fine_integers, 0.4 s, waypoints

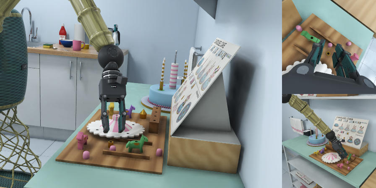R 745 -580 920, 17 -53 -83, -96 -30 0, 34. Base. Camera 852 -1409 1244, -4 97 -25, 100 6 8
74515,-57995,91975,21840,-16104,6699,3426,0,0,0

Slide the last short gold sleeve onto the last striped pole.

74078,-58770,91686,21754,-16090,6726,3426,16,5,10
